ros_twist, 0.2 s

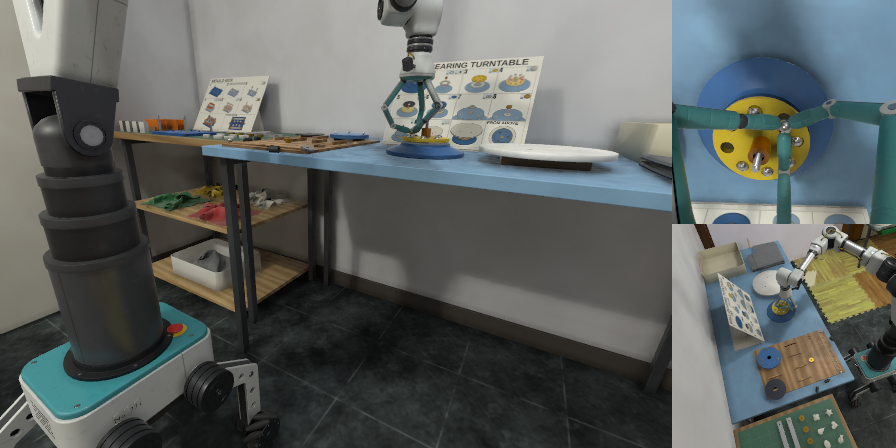R 577 -407 814, 0 0 -100, 47 88 0, 11, tips 0 -11 166, 11 6 166, -11 6 167. Base. Camera -245 -678 879, 81 49 -33, 52 -85 2

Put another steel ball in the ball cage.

twist: {linear: {x: 0.000, y: 0.000, z: -0.015}, angular: {x: 0.01, y: -0.01, z: 0.00}}
gripper: {position: 0.000}
thumb: {thumb_x: 0.000, thumb_y: 0.000, thumb_z: 0.000}
index: {index_x: 0.000, index_y: 0.000, index_z: 0.000}
middle: {middle_x: 0.000, middle_y: 0.000, middle_z: 0.000}
cmd_vel: {linear: {x: 0.000, y: 0.000}, angular: {z: 0.00}}
